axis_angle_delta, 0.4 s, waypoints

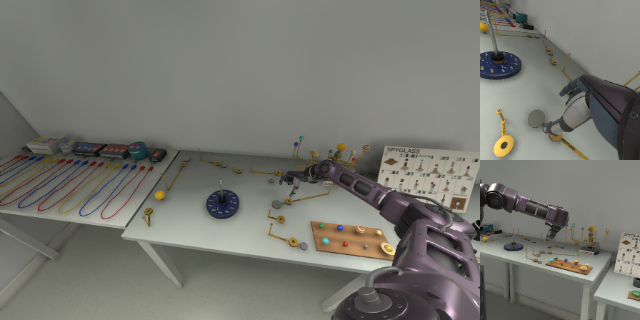R 489 -395 99, -1 38 -93, 100 5 1, 40, tips 13 3 105, 13 75 105, 5 37 62, -8 34 55, -18 33 50. Base. Camera 130 -36 635, 72 -29 -63, -38 -93 0

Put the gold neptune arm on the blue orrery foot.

position: -1.0 -2.8 -5.3; rotation: -0.33 0.15 0.93 0.6; thumb: 0.0 0.0 0.0; index: 0.0 0.0 0.0; middle: 0.0 0.0 0.0; ring: 0.0 0.0 0.0; little: 0.0 0.0 0.0
base: 0.0 0.0 0.0
